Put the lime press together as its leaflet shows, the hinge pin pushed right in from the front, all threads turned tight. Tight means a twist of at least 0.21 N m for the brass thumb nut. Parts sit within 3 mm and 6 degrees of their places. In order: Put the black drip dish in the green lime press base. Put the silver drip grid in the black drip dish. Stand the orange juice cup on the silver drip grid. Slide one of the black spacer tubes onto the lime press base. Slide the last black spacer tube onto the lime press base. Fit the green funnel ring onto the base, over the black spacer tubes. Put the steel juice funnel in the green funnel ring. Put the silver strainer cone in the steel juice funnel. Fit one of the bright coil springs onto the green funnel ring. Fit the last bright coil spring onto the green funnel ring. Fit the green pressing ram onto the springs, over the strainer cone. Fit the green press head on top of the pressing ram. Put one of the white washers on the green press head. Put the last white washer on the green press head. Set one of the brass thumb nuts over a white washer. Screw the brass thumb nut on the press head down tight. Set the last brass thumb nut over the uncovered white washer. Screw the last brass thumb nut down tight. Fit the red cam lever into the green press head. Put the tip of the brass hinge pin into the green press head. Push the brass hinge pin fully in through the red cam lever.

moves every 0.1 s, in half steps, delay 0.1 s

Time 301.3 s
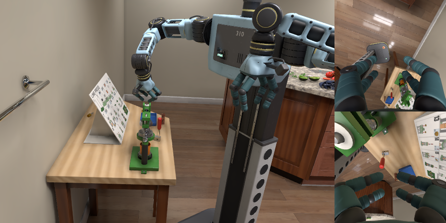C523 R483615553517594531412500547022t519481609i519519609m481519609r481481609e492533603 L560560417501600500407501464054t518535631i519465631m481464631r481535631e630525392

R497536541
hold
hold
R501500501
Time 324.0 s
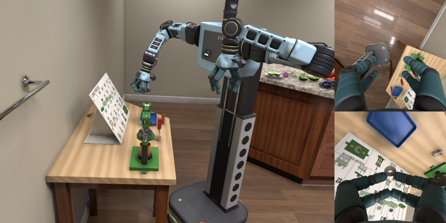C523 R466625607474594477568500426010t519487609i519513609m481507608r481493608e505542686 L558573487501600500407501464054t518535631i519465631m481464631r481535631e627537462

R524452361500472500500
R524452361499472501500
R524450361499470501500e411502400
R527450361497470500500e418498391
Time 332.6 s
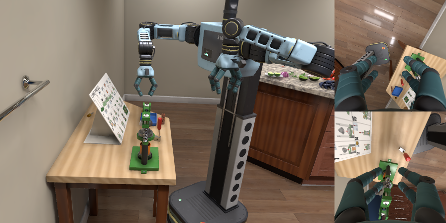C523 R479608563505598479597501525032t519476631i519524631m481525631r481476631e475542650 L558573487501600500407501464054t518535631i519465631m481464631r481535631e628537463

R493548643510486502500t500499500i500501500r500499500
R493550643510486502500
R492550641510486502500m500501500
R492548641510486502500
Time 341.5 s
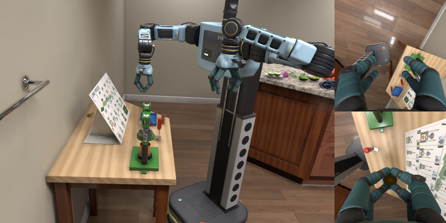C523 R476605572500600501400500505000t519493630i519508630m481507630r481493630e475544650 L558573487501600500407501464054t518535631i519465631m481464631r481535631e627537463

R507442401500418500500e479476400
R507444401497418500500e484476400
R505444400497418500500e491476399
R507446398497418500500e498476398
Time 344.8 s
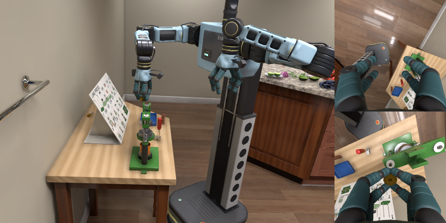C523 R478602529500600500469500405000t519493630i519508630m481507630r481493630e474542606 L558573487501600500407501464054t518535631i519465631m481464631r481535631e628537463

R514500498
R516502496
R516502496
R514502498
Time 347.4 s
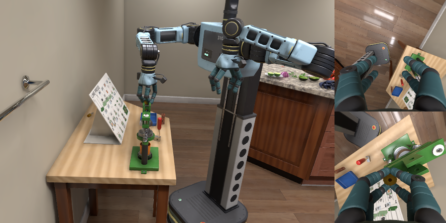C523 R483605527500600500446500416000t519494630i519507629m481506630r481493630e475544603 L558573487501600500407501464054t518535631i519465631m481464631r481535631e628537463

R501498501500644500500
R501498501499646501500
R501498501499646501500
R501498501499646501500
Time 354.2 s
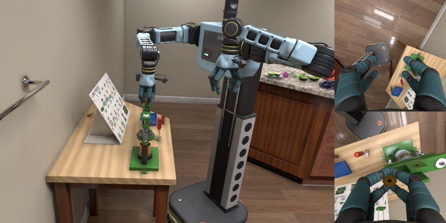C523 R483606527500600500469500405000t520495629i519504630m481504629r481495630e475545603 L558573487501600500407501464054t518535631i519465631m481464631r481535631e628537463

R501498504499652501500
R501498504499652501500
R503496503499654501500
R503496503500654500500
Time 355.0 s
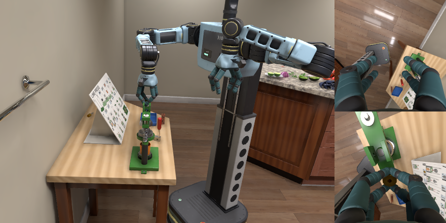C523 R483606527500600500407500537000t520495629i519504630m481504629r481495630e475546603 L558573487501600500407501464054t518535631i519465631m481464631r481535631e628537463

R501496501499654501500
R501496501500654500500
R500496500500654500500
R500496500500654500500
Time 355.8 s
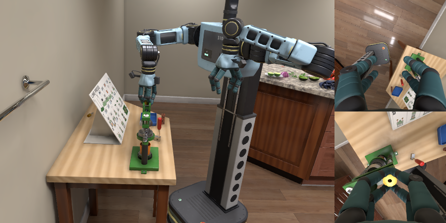C523 R483606527500600500544500590000t520495629i519504630m481504630r481495630e475548603 L558573487501600500407501464054t518535631i519465631m481464631r481535631e628537463

R499496501499654501500
R499496501499654501500
R499496501500654500500
R499496501500654500500
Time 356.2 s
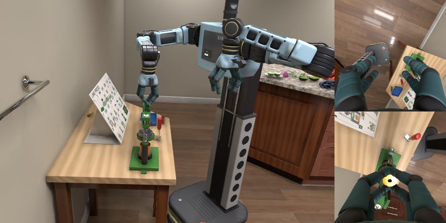C523 R483606527500600500596500528000t520495629i519504630m481504629r481495630e475549604 L558573487501600500407501464054t518535631i519465631m481464631r481535631e628537463

R499496501500654500500
R499496501500654500500
R500496503500654500500t499504498i500489494m500491495r500510495e501504499
R498496504500646500500t499496500i500502498m500503499r500498499
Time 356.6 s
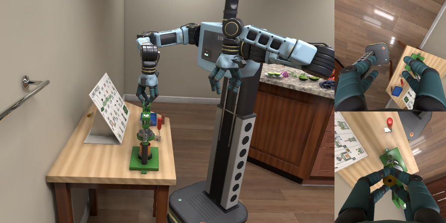C523 R483606527500600500586500449000t520495629i519504630m481504629r481495630e476551603 L558573487501600500407501464054t518535631i519465631m481464631r481535631e628537463

R498496504500608500500t499490502i500510501m500511502r500490501
R500496503500564500500t499490502i500511501m500511502r500489501
Rt499492502i500511502m500511502r500490502
Rt500497501i500508501m500505501r500493501
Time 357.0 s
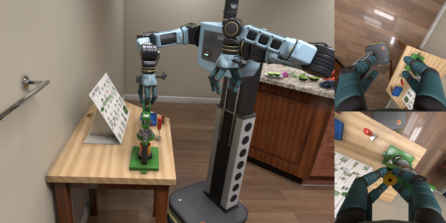C523 R483606527500600500545500411012t519485631i519513631m481513631r481486631e476551604 L558573487501600500407501464054t518535631i519465631m481464631r481535631e628537463

R500500503i500503500m500501500r500498500
Rt500501500i500499500r500501500
R501500504500492500500
R501500504500450500500
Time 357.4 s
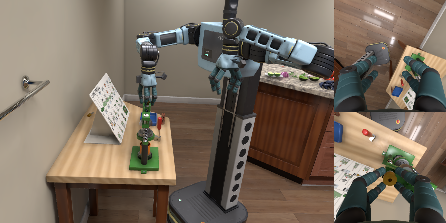C523 R483606527500600500543500410017t519484632i519517631m481516631r481483631e476551603 L558573487501600500407501464054t518535631i519465631m481464631r481535631e628537463

R501498504500402500500
R500498503500362500500
R500498503500344500500
R500498503500338500500
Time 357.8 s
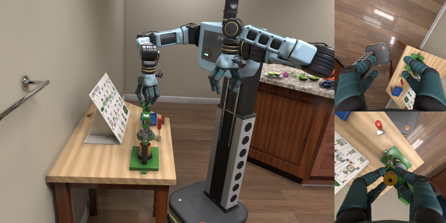C523 R483606527500600500581500441016t518484632i519516631m481516631r481484631e476551604 L558573487501600500407501464054t518535631i519465631m481464631r481535631e628537463

R501498501500336500500
R501500501500334500500
R503500503500334500500
R501500504500334500500
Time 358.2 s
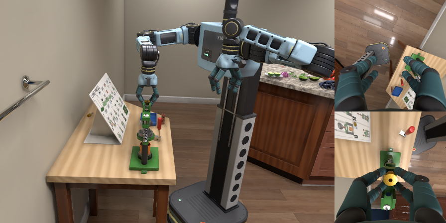C523 R483606527500600500597500525016t518484632i519516631m481516631r481484631e476549603 L558573487501600500407501464054t518535631i519465631m481464631r481535631e628537463

R501498504499334499500
R500498503499334499500
R500498503499334499500
R500500503499334501500
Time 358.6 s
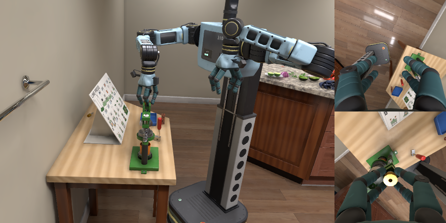C523 R483606527500600500541500591016t518484632i519516631m481516631r481484631e475548603 L558573487501600500407501464054t518535631i519465631m481464631r481535631e628537463

R500500503499334501500
R501500504500334500500
R501498504500336500500
R501498504500336500500
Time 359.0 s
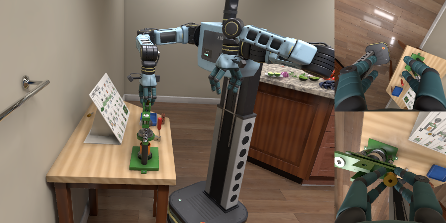C523 R483606527500600500455500589015t518484632i519516631m481516631r481484631e475547603 L558573487501600500407501464054t518535631i519465631m481464631r481535631e628537463

R500498503500334500500
R500500503500334500500
R501500501499334499500
R501500501499334499500
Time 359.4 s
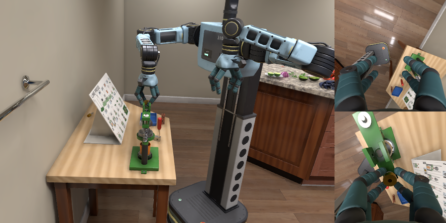C523 R483606527499600500402499521015t518484632i519516631m481516631r481484631e475546603 L558573487501600500407501464054t518535631i519465631m481464631r481535631e628537463

R500498503500334500500
R501498504500334500500
R501498504500334500500t500506500i500494500m500495500r500506500
R501500504500334500500
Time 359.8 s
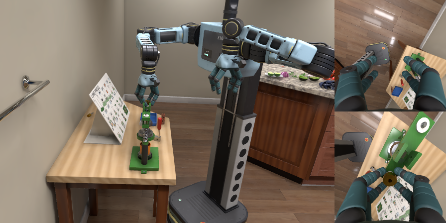C523 R483606527500600500422500437015t518485632i519516631m481516631r481484631e475545603 L558573487501600500407501464054t518535631i519465631m481464631r481535631e628537463

R500500503500344500500t500506500i500494500m500495500r500506500
R500500503500384500500t500501500i500494500m500494500
Ri500499499r500501499
Rt500499499m500494499
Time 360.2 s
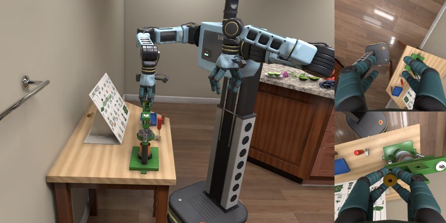C523 R483606527500600500488500401003t519490632i519509632m481509631r481490632e475545603 L558573487501600500407501464054t518535631i519465631m481464631r481535631e628537463

R500498503500490500500t500505499i500494498m500496498r500506498
Rt500509496i500486494m500489494r500514494
Rt500513494i500480491m500483491r500520491
Rt499513494i500481490m500483491r500519491
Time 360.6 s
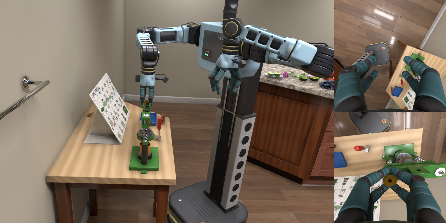C523 R483606527500600500496500400000t519493630i519507631m481506630r481493630e475545603 L558573487501600500407501464054t518535631i519465631m481464631r481535631e628537463

R500498503500508500500t499510495
R500498503500546500500t499509496i500483491
R500498503500592500500t499507497i500485493m500488494r500514493
R500496503500628500500t499506498i500487494m500490495r500512494
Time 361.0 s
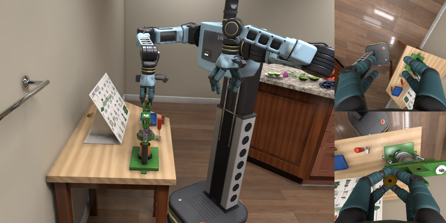C523 R483606527500600500485500401000t520496629i519505630m481504629r481495630e475545603 L558573487501600500407501464054t518535631i519465631m481464631r481535631e628537463

R501496504500646500500t499506497
R501498504500650500500t499508496i500485492m500487493r500514492
R501498504500652500500t499510495i500483491m500485492r500516491
R503498503499654501500i500482490m500485491r500517491
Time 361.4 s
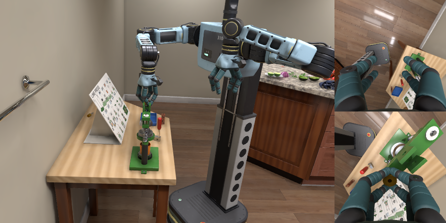C523 R483606527500600500421500439000t520496630i519505630m481504630r481495630e475545603 L558573487501600500407501464054t518535631i519465631m481464631r481535631e628537463

R503498503499654501500
R501496501499654501500
R501496501500654500500
R501496501500654500500e502498493
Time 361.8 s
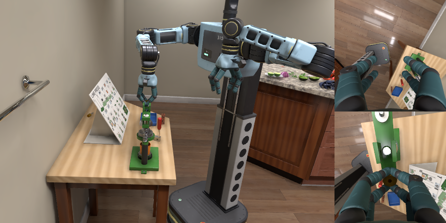C523 R483606527500600500401500517000t520496629i519504630m481504629r481495630e475546604 L558573487501600500407501464054t518535631i519465631m481464631r481535631e628537463

R501496501500654500500
R501496501500654500500
R501496501500654500500
R501496501500654500500
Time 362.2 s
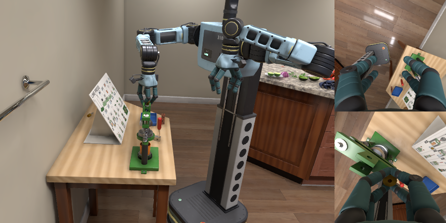C523 R483606527500600500445500584000t520496629i519504630m481504629r481495630e475546603 L558573487501600500407501464054t518535631i519465631m481464631r481535631e628537463

R500496500500654500500
R500496500500654500500
R500496500501654501500
R500496500501654501500
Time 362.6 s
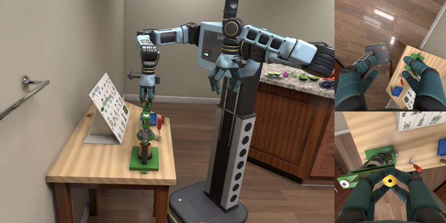C523 R483606527500600500525500597000t520497629i519504630m481504630r481495630e475547603 L558573487501600500407501464054t518535631i519465631m481464631r481535631e628537463

R499496501500654500500
R499496501499656501500
R499496501499656501500
R499496501500654500500
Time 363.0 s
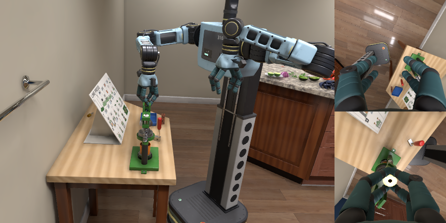C523 R483606527500600500588500547000t520497629i519504630m481504630r481495630e476549603 L558573487501600500407501464054t518535631i519465631m481464631r481535631e628537463

R499496501500654500500
R500496503500654500500
R500496503500654500500i500483491m500485492
R500496503500654500500t499504498i500489494m500491495r500510495
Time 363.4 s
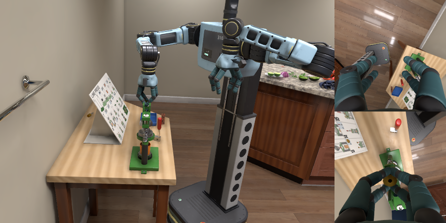C523 R483606527500600500594500467000t520497629i519504630m481504630r481495630e476550603 L558573487501600500407501464054t518535631i519465631m481464631r481535631e628537463

R500496503500646500500t499495500i500502498m500502499r500498499
R500496503500608500500t499489502i500510501m500510502r500490501
R500496503500564500500t499489502i500511501m500511502r500489501
Rt499490501i500511501m500511501r500489501
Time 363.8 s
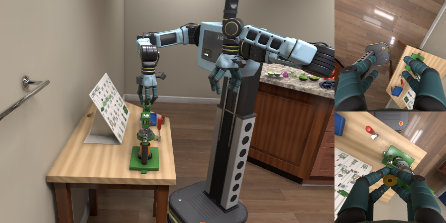C523 R483606527500600500549500413005t519489631i519510630m481510630r481490630e476552603 L558573487501600500407501464054t518535631i519465631m481464631r481535631e628537463

Rt499496500i500508500m500506500
Rt499500500i500502500m500501500r500498500
Rt500502500i500499500r500501500
R500498503500492500500r500502500
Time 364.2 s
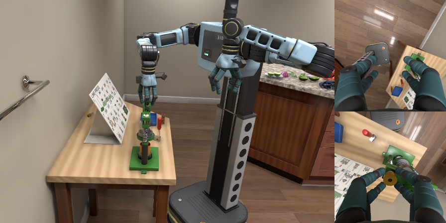C523 R483606527500600500543500410018t518484631i519518631m481516631r481482631e476552603 L558573487501600500407501464054t518535631i519465631m481464631r481535631e628537463

R500498503500450500500i500498500
R500500503500402500500
R501500504500364500500
R501500504500344500500
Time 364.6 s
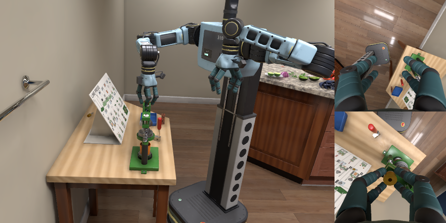C523 R483606527500600500567500426015t518485631i519516631m481516631r481484631e476551603 L558573487501600500407501464054t518535631i519465631m481464631r481535631e628537463

R501500504500338500500
R501498501500334500500
R501498501500334500500
R501498501500334500500
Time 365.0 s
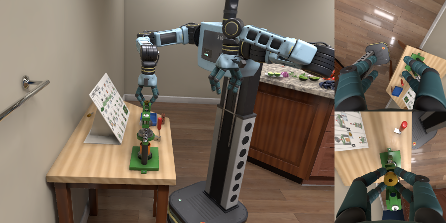C523 R483606527500600500600500503015t518485631i519515631m481516631r481484631e476550603 L558573487501600500407501464054t518535631i519465631m481464631r481535631e628537463

R501500504500334500500
R501500504499334499500
R501498504499334499500
R500498503499334499500
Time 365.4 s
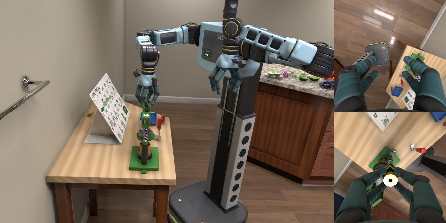C523 R483606527500600500560500580015t518485631i519515631m481516631r481485631e476548603 L558573487501600500407501464054t518535631i519465631m481464631r481535631e628537463

R500498503500336500500
R500500503499336501500
R503500503499336501500
R501500504500334500500
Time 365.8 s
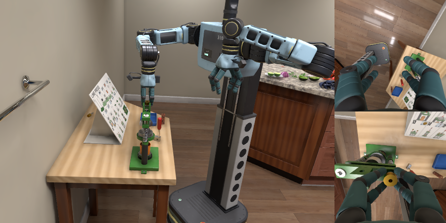C523 R483606527500600500477500597015t518485631i519515631m481516631r481485631e475547603 L558573487501600500407501464054t518535631i519465631m481464631r481535631e628537463

R501498504500334500500
R500498503500334500500
R500498503499334499500
R500500503499334499500
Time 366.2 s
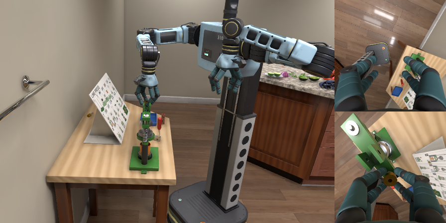C523 R483606527500600500410500543014t518485631i519515631m481516631r481485631e475546603 L558573487501600500407501464054t518535631i519465631m481464631r481535631e628537463

R500500503500334500500
R500500503500334500500
R501498501500334500500
R503498503500334500500t500505500i500496500m500495500r500505500
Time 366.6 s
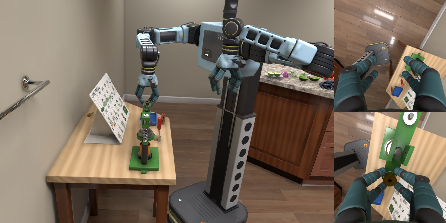C523 R483606527500600500410500457014t518485631i519515631m481516631r481485631e475545603 L558573487501600500407501464054t518535631i519465631m481464631r481535631e628537463

R503500503500334500500
R501500504500344500500t500505500i500496500m500495500r500505500
R500500503500384500500t500499500i500495500m500495500r500502500
R500498503500432500500t500498500m500495500r500500499
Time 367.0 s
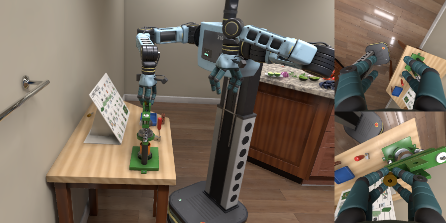C523 R483606527500600500475500403006t518490631i519512631m481511631r481488631e475545603 L558573487501600500407501464054t518535631i519465631m481464631r481535631e628537463

Ri500495500m500495500r500499500
Ri500495500m500496500
Rt500501500i500498499m500498499r500501500
Rt500506498i500492496m500491496r500509497
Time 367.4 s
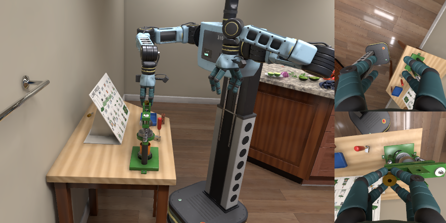C523 R483606527500600500495500400004t519488631i519508632m481507632r481488631e475545603 L558573486501600500407501464054t518535631i519465631m481464631r481535631e628537463

R501500504500508500500t500511496i500485492m500484492r500516493
R501498504500546500500t500513494i500481490m500481489r500519491
R501498504500590500500m500482490
R501498504500628500500
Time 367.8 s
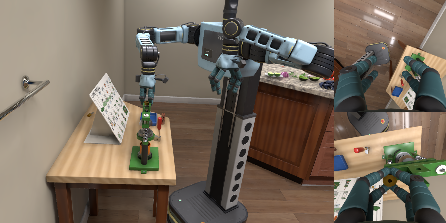C523 R483606527500600500484500401000t519494629i519505630m481503630r481494629e475545603 L558573486501600500407501464054t518535631i519465631m481464631r481535631e628537463

R501496504500646500500i500484491
R501496504500652500500
R501496504500654500500
R503496503499654501500
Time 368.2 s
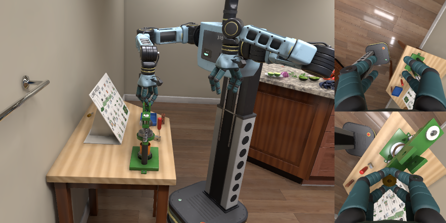C523 R483607527500600500421500439000t520494629i519504630m481503630r481494629e475545603 L558573487501600500407501464054t518535631i519465631m481464631r481535631e628537463

R503496503499654501500
R503496503499654501500e500498497
R503496503500654500500
R504496502500654500500
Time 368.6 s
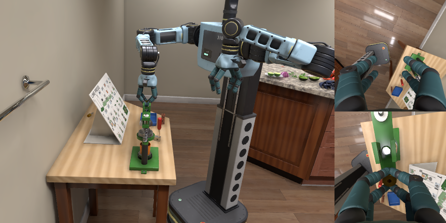C523 R483607527500600500401500517000t520494629i519504630m481503630r481494629e475546603 L558573487501600500407501464054t518535631i519465631m481464631r481535631e628537463

R503496500500654500500
R503496500499654501500
R503496500499654501500
R501496499499654501500
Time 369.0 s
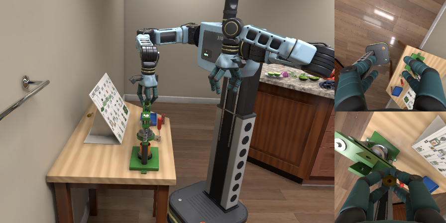C523 R483607527500600500446500584000t520495629i519504630m481503630r481494629e475546603 L558573487501600500407501464054t518535631i519465631m481464631r481535631e628537463

R501496499500654500500
R500496500500654500500
R500496500500654500500
R500496500499654501500
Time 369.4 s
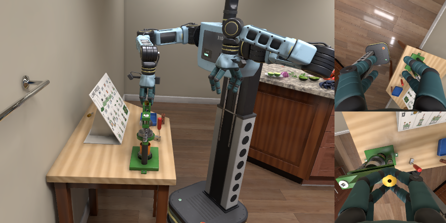C523 R483607527500600500525500597000t520495629i519504630m481503630r481494629e475547603 L558573487501600500407501464054t518535631i519465631m481464631r481535631e628537463

R499496499499654501500
R497496500499654501500
R497496500500654500500
R499496501500654500500
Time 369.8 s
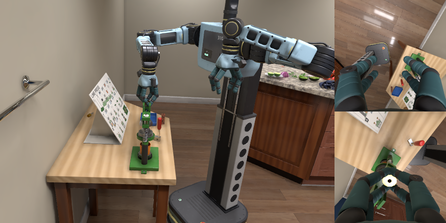C523 R484607527500600500588500548000t520495629i519504630m481503630r481494629e475549604 L558573487501600500407501464054t518535631i519465631m481464631r481535631e628537463

R499494501500654500500
R499494501500654500500
R497494503500654500500
R497494503500654500500t499504498i500491494m500490494r500509495
